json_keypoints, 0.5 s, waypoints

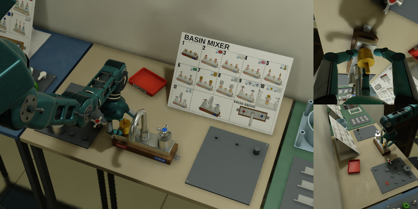R 539 59 89, 23 -15 -96, 97 -1 24, 47, tips 0 -31 151, 28 16 152, -28 16 152. Base. Camera -327 -645 1383, 57 37 -73, 55 -84 0
{"arm": {"points": [511.4, 77.8, 204.5, 506.7, 59.6, 81.4, 571.9, 59.0, 97.3], "thumb": [0.0, -31.2, 151.5], "index": [27.6, 15.9, 152.3], "middle": [-28.2, 16.3, 152.1]}, "base": [0.0, 0.0, 0.000]}

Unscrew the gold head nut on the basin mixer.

{"arm": {"points": [544.2, 92.5, 205.3, 526.3, 89.0, 81.9, 556.3, 29.5, 98.3], "thumb": [0.0, -32.9, 152.3], "index": [28.6, 15.9, 152.3], "middle": [-28.0, 16.2, 152.9]}}
